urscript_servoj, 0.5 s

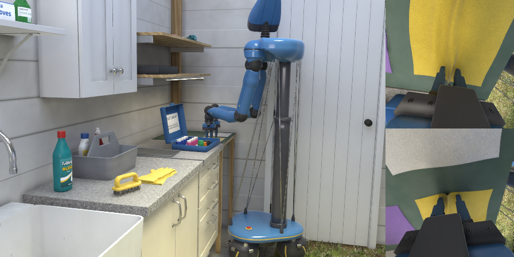R joints -2 -1 101 5 -100 94, 429 -185 14, 1 8 -100, -100 1 0, 30. L joints -33 10 89 4 -96 -57, 430 -27 14, 0 -8 -100, -100 1 0, 24. Torso joints 785. Base. Camera -272 3079 538, 26 -96 -14, -97 -26 1
servoj([-0.0378, -0.0185, 1.7699, 0.0786, -1.7442, 1.6339]) # right
rq_move(173) # right
servoj([-0.5717, 0.1689, 1.5451, 0.0653, -1.6705, -1.0000]) # left
rq_move(191) # left
set_torso([0.785])
set_base([0.000, 0.000, 0.0000])

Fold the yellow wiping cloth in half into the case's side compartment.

servoj([-0.0393, -0.0176, 1.7707, 0.0787, -1.7454, 1.6357]) # right
rq_move(195) # right
servoj([-0.5701, 0.1688, 1.5469, 0.0653, -1.6710, -1.0015]) # left
rq_move(195) # left
